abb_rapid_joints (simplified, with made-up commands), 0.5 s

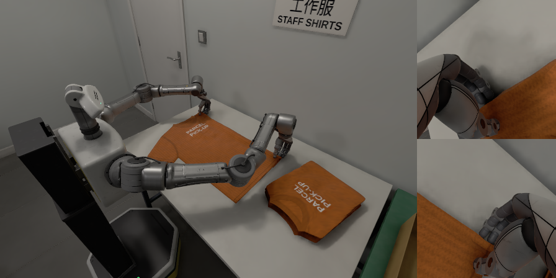R joints 68 54 -47 61 72 -86 17, 764 -449 29, -37 0 -93, 93 0 -37, 33, tips 15 26 134, 25 75 135, 7 75 135, -11 76 132. L joints 80 38 -65 73 75 -84 50, 772 151 28, -38 0 -93, -93 0 38, 33, tips 15 -26 134, 24 -75 135, 7 -75 135, -11 -76 131. Torso joints 535. Base. Camera -52 -774 792, 53 57 -63, 72 -70 -2
T_ROB_R: MoveAbsJ [67.8,54.3,-46.8,61.3,71.9,-85.8,16.8], v10, fine, tool0;
T_ROB_R: g_MoveTo 32.5;
T_ROB_R: Set_thumb [14.6,26.4,134.1];
T_ROB_R: Set_index [25.1,75.2,135.1];
T_ROB_R: Set_middle [6.7,75.1,135.1];
T_ROB_R: Set_ring [-11.1,75.5,131.7];
T_ROB_L: MoveAbsJ [80.4,38.4,-65.4,72.6,74.6,-84.2,49.5], v10, fine, tool0;
T_ROB_L: g_MoveTo 33.0;
T_ROB_L: Set_thumb [14.6,-26.1,134.0];
T_ROB_L: Set_index [24.5,-75.3,135.2];
T_ROB_L: Set_middle [6.6,-75.4,135.3];
T_ROB_L: Set_ring [-11.3,-75.6,131.2];
Set_torso [534.8];
Set_base [0.0,0.0,0.0];

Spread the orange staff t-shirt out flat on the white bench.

T_ROB_R: MoveAbsJ [67.3,54.3,-45.9,62.0,69.5,-80.8,17.2], v50, fine, tool0;
T_ROB_R: g_MoveTo 32.1;
T_ROB_R: Set_thumb [14.4,26.2,134.1];
T_ROB_R: Set_index [24.8,75.5,135.3];
T_ROB_R: Set_middle [7.1,75.8,134.8];
T_ROB_R: Set_ring [-11.1,75.9,131.7];
T_ROB_L: MoveAbsJ [80.0,38.9,-65.5,73.7,70.0,-80.0,50.7], v40, fine, tool0;
T_ROB_L: g_MoveTo 33.1;
T_ROB_L: Set_thumb [14.2,-26.3,134.0];
T_ROB_L: Set_index [24.4,-75.1,135.2];
T_ROB_L: Set_middle [6.6,-75.1,135.2];
T_ROB_L: Set_ring [-11.3,-75.6,131.1];
